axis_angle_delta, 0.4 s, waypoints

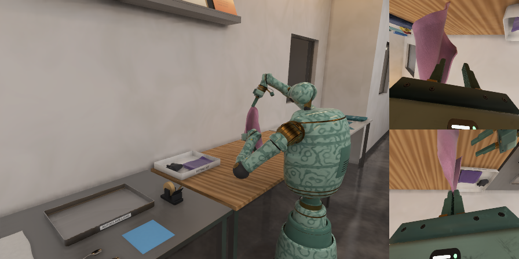R 502 -131 480, 39 16 -91, -34 94 2, 3. L 469 -15 261, 65 -69 -31, 72 69 -1, 41. Base. Camera -444 1450 706, 68 -70 -22, -71 -70 -1

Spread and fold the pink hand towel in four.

right position: 0.0 0.0 0.0; rotation: 0.54 0.12 -0.83 0.1; gripper: 0.0
left position: 2.2 -2.9 -0.7; rotation: -0.06 -0.11 0.99 1.6; gripper: 3.9
base: 0.0 0.0 0.0
